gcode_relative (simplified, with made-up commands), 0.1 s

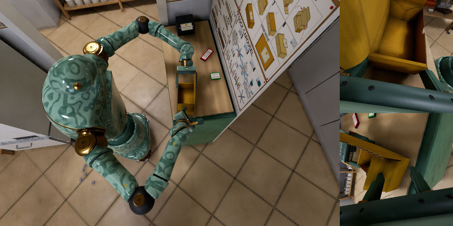R 543 -109 82, 29 65 -71, 43 -75 -51, 55. L 566 86 37, -13 -80 -59, -99 17 -1, 97. Base. Camera 469 -402 911, -2 35 -93, 99 -12 -7

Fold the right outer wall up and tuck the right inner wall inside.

T1 G91 G1 X0.7 Y6.4 Z-0.3 A-3.3 B-1.4 C-1.0 S55.0
T2 G91 G1 X0.0 Y0.0 Z0.0 A0.0 B0.0 C0.0 S87.9
